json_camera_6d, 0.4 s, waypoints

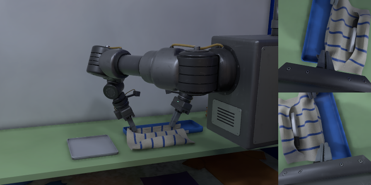R 153 145 1482, -41 91 10, -29 -24 93, 2. L -23 159 1424, 40 85 34, 29 24 -93, 2. Base. Camera 524, 1 -97 -23
{"right": {"position": [0.153, 0.145, 1.482], "rotation": [-0.863, -0.353, -0.363, -0.293, -0.237, 0.926], "gripper": 0.002}, "left": {"position": [-0.023, 0.159, 1.424], "rotation": [0.869, -0.470, 0.153, 0.292, 0.237, -0.927], "gripper": 0.002}, "base": [0.000, 0.000, 0.000]}

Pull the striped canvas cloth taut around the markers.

{"right": {"position": [0.174, 0.092, 1.402], "rotation": [-0.853, -0.339, -0.397, -0.287, -0.330, 0.899], "gripper": 0.000}, "left": {"position": [-0.004, 0.109, 1.347], "rotation": [0.881, -0.458, 0.120, 0.292, 0.327, -0.899], "gripper": 0.005}, "base": [0.000, 0.000, 0.000]}
